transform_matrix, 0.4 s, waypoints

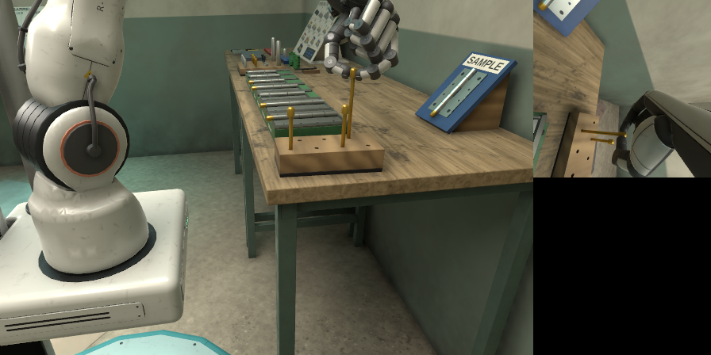R 503 130 980, -40 -47 -79, 77 -64 0, 0, tips 24 51 154, 26 79 156, 9 64 89, -14 60 80, -31 59 72. Base. Camera 248 -527 1118, 13 89 -43, 99 -16 -2
matrix: 0.505 0.767 -0.395 0.503 0.606 -0.642 -0.471 0.130 -0.615 -0.001 -0.789 0.980; gripper: 0.000; thumb: 0.024 0.051 0.154; index: 0.026 0.079 0.156; middle: 0.009 0.064 0.089; ring: -0.014 0.060 0.080; little: -0.031 0.059 0.072
base: 0.000 0.000 0.000

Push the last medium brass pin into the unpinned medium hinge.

matrix: 0.587 0.738 -0.333 0.498 0.612 -0.673 -0.415 0.137 -0.530 0.040 -0.847 1.015; thumb: 0.026 0.062 0.149; index: 0.028 0.069 0.150; ring: -0.015 0.061 0.080; little: -0.031 0.060 0.072
